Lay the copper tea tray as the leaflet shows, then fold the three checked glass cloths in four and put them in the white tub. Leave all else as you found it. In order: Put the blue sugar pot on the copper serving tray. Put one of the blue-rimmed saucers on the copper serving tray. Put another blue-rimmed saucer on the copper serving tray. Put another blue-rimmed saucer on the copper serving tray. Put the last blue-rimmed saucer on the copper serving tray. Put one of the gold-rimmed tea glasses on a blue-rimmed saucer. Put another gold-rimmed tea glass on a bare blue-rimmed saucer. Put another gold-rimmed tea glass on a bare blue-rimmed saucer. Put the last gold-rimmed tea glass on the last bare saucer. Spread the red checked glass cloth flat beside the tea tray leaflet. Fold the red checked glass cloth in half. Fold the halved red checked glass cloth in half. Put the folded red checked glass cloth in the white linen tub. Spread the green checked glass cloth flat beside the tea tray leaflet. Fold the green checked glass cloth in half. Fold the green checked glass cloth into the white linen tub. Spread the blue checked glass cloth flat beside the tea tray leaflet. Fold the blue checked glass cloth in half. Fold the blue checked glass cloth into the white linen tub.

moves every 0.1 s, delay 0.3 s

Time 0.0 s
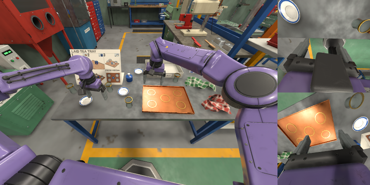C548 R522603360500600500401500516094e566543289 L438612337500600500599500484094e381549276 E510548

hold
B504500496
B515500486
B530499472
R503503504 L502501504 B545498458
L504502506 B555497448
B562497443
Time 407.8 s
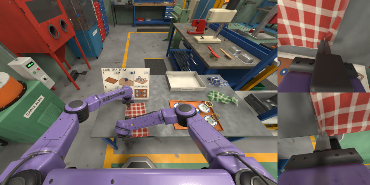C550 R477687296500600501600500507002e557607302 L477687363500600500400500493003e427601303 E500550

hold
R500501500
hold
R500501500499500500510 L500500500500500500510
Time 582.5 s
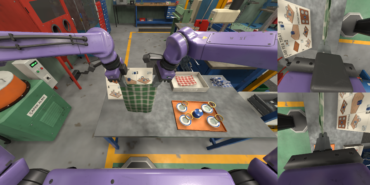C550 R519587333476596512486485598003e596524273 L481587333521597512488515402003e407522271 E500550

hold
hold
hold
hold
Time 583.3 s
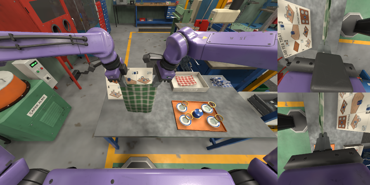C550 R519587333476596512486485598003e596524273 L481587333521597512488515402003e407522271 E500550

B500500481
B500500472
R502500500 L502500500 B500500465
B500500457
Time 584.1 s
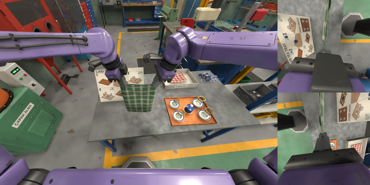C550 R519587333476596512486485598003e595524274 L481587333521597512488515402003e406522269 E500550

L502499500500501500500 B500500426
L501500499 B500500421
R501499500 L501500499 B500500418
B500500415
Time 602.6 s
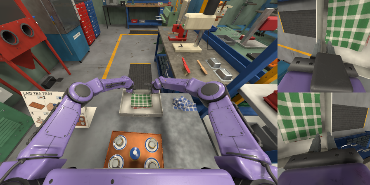C550 R525666390477590537488459590024e574575307 L487666391522590537487540410023e438577308 E500550

R499462470496500500500 L498461470496500500500
R499466473496500500500 L499466473496500500500
R499473479 L499473478
R499483486 L500483486
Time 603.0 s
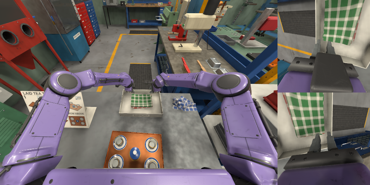C550 R525654382477591535488462592024e579562305 L487654383522591535487538409023e433562306 E500550

R500491493
L500497497
L500499499499500500500
hold
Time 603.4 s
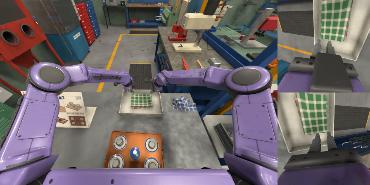C550 R525646376477592533488464592024e583554302 L487646377522592533487536408023e430552303 E500550

hold
R507499498499501499503 L497498497500501501503
R517500496498502497505 L493495493501502501500e491494496
R534500493497504494500 L485490486502503503500e485485491
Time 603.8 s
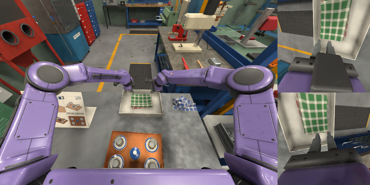C550 R525645375477592532488464593024e584553301 L487645376522592532487535407023e429552302 E500550

R549500489496506492503e513485489 L479486479503504504500e480477486
R562500486495508489500 L473482474503505505500e478470481
R570499484495509488500 L470480470503506505500
R575500483494510487500 L468479468503506505500
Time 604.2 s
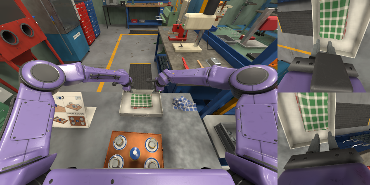C550 R531645374481593531489467594032e585552300 L485644374521592533484536408026e427550301 E500550

R576502483493509487505 L467478468504506505503
R576506484492508489500 L467478467504506506500
R575510484491506491500 L467478467504507506504
R574515485490504493500 L468479466503507505500
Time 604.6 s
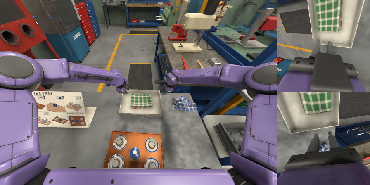C550 R551645370494596527494472596037e590547296 L476638365518592535477539411026e421541296 E500550

R573519485489502495504e522512492 L468480466503507503500
R572522485489500496500e520515494 L469481465502507502500e463486463
R572522485489500496500 L469482464502507501500e459491461
R571523485489500497500 L470483463502507500503e457496458
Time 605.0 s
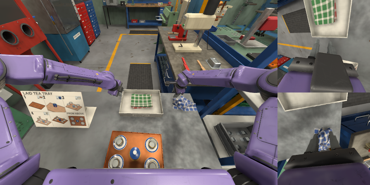C550 R573648366505598519497481598041e597547292 L466631355516591538469541414030e414531286 E500550

R569525485489500497500 L471483462502507499500e456500455
R566530486491500499500 L471483462502507499500e455505452
R560536486493499500503 L472483462502507499500e455510449
R554542487496500502500 L473484463502507499500e456515448
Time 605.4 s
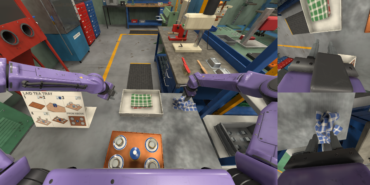C550 R595655362508599507497493600041e603551290 L457626345518590539463543418033e403527274 E500550

R546544488498500503500 L475486465502506499500e457524449
R536539490 L481489470501506499500e451545458
R526530493500500502500 L485491478e450565469
R516519495 Le460560483
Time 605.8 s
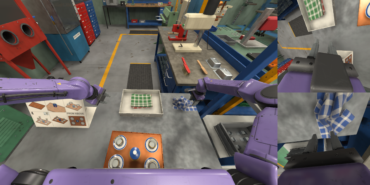C550 R612666358508600500497500600044e607560290 L449621334522589540458546422033e389529259 E500550

L493497495500501500500
hold
hold
hold
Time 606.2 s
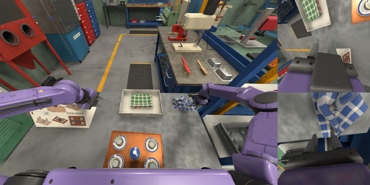C550 R620674356505600499497501600044e610569290 L445618327525588540455547424033e375544248 E500550

R500500500
hold
R499504500
R500509500
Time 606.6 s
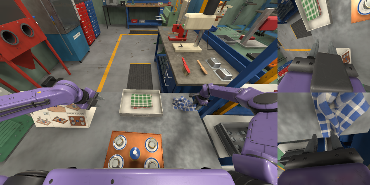C550 R621675356505600500497501600044e610570289 L444618327524588540455547424033e372549247 E500550

R500517499
R501522500500500501500
R501525500
R500526500
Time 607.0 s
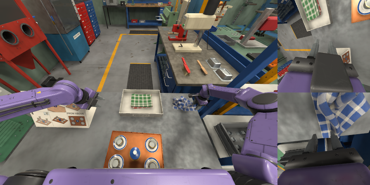C550 R621677356505600499497501600044e610570290 L444618327524588540455547424033e373549247 E500550

R500522499
R500518499 L500500500
R500512499
R500508500
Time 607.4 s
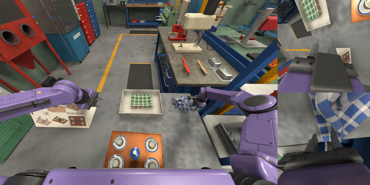C550 R621684356504600499497501600044e609576291 L444618327524588540455547424033e372549247 E500550

hold
R500502500
hold
hold
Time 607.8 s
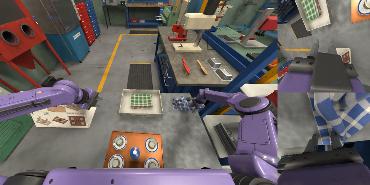C550 R621688355504600499497501600044e608579292 L444618327524588540455547424033e372549247 E500550

R500502500500500500488
hold
hold
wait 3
R501502499500500500490
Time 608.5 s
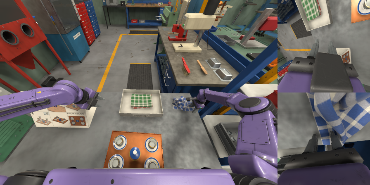C550 R621688356504600500497500600044e608579292 L444618327524588540455547424033e373549248 E500550

hold
R501502499500500500497
hold
hold
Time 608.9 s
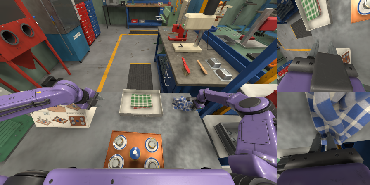C550 R621688356504600500497500600022e608579292 L444618327524588540455547424033e373549247 E500550

hold
R500502499499500500491
hold
hold
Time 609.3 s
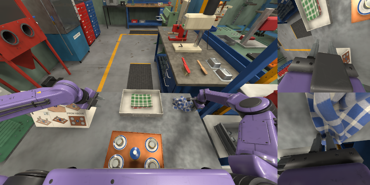C550 R621688356504600501497500600019e608579292 L444618327524588540455547424033e373549247 E500550

hold
hold
R500502500500500500495
R500502500500500500495
hold
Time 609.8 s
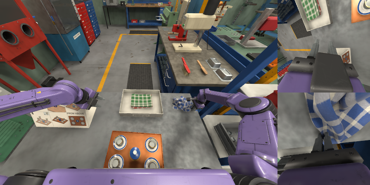C550 R621688356504600500497500600010e608579292 L444618327524588540455547424033e373549247 E500550

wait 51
R498497500
R494491502501500499500
R488479504502500499500
R482468507503500499500
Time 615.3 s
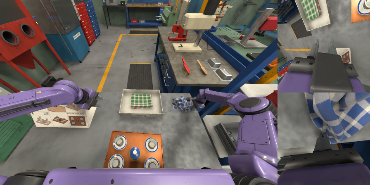C550 R621688356504600500497500600003e608579292 L444618327524588540455547424033e373549248 E500550

R478459508504501499500
R475454509505501498500
R473450511506501498500
R471447512506501498500e497459493
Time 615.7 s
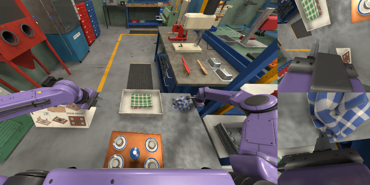C550 R617682357505600502497498600003e609575291 L444618327524588540455547424033e372549247 E500550

R470444514507500499500e495458492
R469440515508500499500
R468438516508499500500
R468436518509499500500
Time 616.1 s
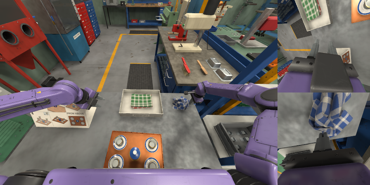C550 R609667360507599508498492600003e609563289 L444618327524588540455547424033e372549247 E500550

R468435518509499500500
R468434519510500500500
R468434519510500500500
R467434518510499500500
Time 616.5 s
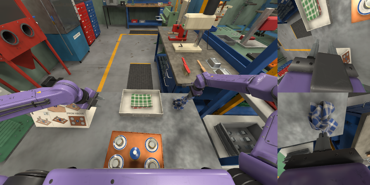C550 R600649365507598517497483598003e608551286 L444618327524588540455547424033e373549247 E500550

R468433517510499500500e487471489
R469432517510499500500
R472431514511499500500
R475430512512499500500
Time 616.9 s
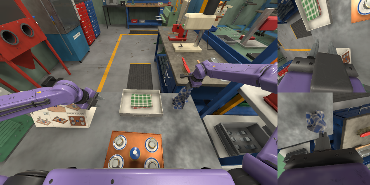C550 R590629371507596527496473596003e606542282 L444618327524588540455547424033e372549247 E500550

R477428510513499500500
R479427508514499500500
R480426507514499500500e493477479
R481426507514499501500e493478479
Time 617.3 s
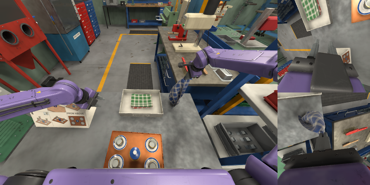C550 R582608375507592538495462592003e603534278 L444618327524588540455547424033e373549247 E500550

R480425507514499501500
R480426507514500501500
R476430503513500501500
R471435499512500501500
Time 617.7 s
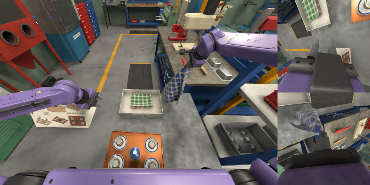C550 R576587377506586551495449586003e601527272 L444618327524588540455547424033e372549247 E500550

R462443491510499501500
R453450485508499501500
R446457479507499502500
R442461476506500502500e484486489
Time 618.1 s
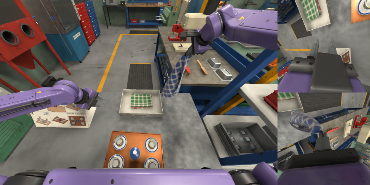C550 R569566378505578562495438579003e598522267 L444618327524588540455547424033e372549247 E500550

R440463474505500503500e490492495
R440466472504500503500e494498501
R442471468503500503500e498502505
R443477464503500503500e499503507
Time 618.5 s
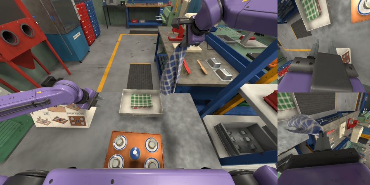C550 R553553372503574568496433574003e593517262 L444618327524588540455547424033e373549247 E500550

R445483458e500504509
R446489453501500502500e499504509
R449493451e496503509
R452496453500500502500e493500508
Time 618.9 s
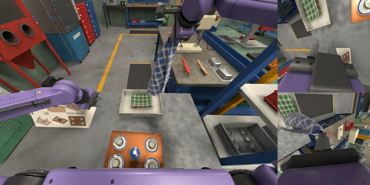C550 R536544362501571570498430571003e592516263 L444618327524588540455547424033e372549247 E500550

R461497461e491497504
R471498471
R482499483500500501500
R491500491
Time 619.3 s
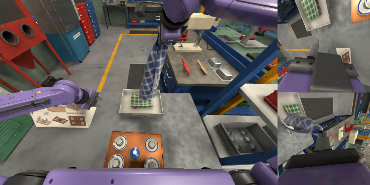C550 R521542348500571571499429571003e591517265 L444618327524588540455547424033e372549247 E500550

hold
hold
hold
hold
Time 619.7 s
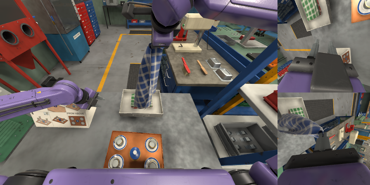C550 R515541343500571571500429571003e589516266 L444618327524588540455547424033e373549247 E500550

hold
hold
hold
hold
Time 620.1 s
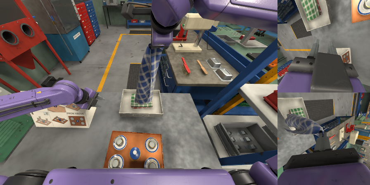C550 R515542342500571570500430571003e588516266 L444618327524588540455547424033e372549247 E500550

hold
hold
hold
hold
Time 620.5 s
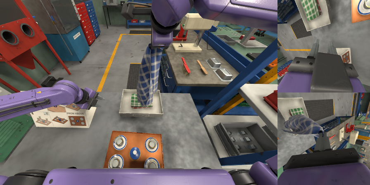C550 R515542342500571570500430571003e588516266 L444618327524588540455547424033e372549247 E500550

hold
hold
hold
hold
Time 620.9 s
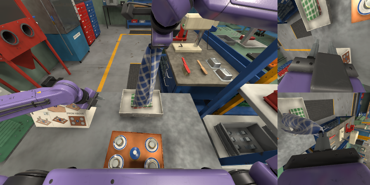C550 R515542342500571570500430571003e588516266 L444618327524588540455547424033e372549247 E500550

hold
hold
hold
hold
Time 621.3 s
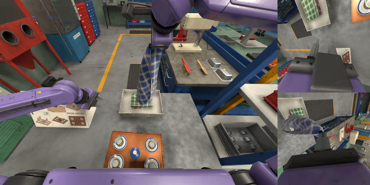C550 R515542342500571570500430571003e588516266 L444618327524588540455547424033e372549247 E500550

hold
hold
hold
hold
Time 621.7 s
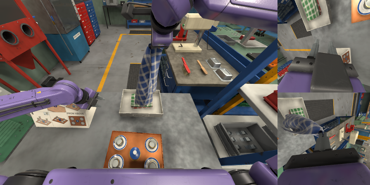C550 R515542342500571570500430571003e588516266 L444618327524588540455547424033e372549247 E500550

hold
hold
hold
hold
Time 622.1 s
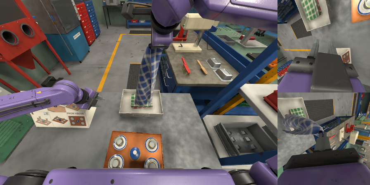C550 R515542342500571570500430571003e588516266 L444618327524588540455547424033e372549247 E500550

hold
hold
hold
hold
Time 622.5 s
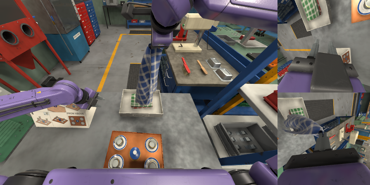C550 R515542342500571570500430571003e588516266 L444618327524588540455547424033e372549247 E500550

hold
hold
hold
hold
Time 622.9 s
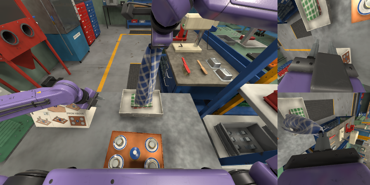C550 R515542342500571570500430571003e588516266 L444618327524588540455547424033e372549247 E500550

hold
hold
hold
hold
